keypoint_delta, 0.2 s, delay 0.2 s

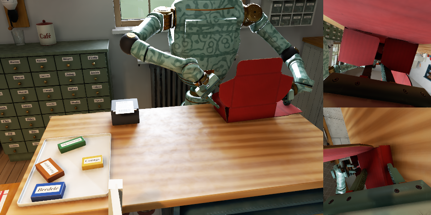R 263 510 1061, 71 70 -5, -70 70 -15, 59. L 463 523 1114, -96 21 -19, 19 -1 -98, 24. Base. Camera 593, -1 45 89, 100 2 0

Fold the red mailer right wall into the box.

R541491513463550484448515481 L501506498501500495499500504 B500500500
